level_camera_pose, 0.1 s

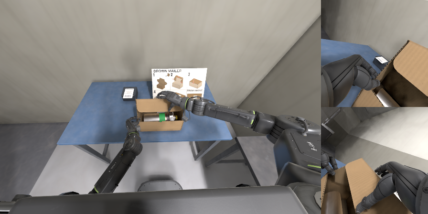R 18 462 399, -54 77 34, -65 -64 41, 81, tips 19 -15 102, 17 89 104, 3 89 105, -10 90 102, -24 88 86. L -142 558 361, 40 37 84, 90 0 -43, 6, tips 8 -27 104, 13 -46 106, 5 -45 105, -9 -36 47, -18 -35 43. Base. Head -2 51. Camera 714, 0 78 62, 100 0 0
R504615350446577534435436541081t500500500i500500500m500500500r500500500l500500500 L464639340540537584590500457006t500500500i500500500m500500500r500500500l500500500 B500500500 E500500

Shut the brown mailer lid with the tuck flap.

R504618350444577531433436538081t494501500 L461637334540537584590500456015t501507500i500492500m500491500r500500502l500501501 E501500
